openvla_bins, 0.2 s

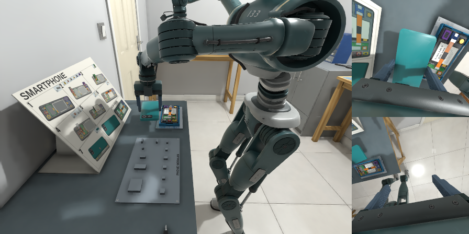R 18 -378 943, 0 86 50, 3 -50 86, 110. L -114 -38 781, -1 86 51, 100 -4 8, 77. Base. Camera 1280, 0 -86 -50

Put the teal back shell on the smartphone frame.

128 128 128 128 128 128 255 162 121 140 128 139 133 172 128 128 128
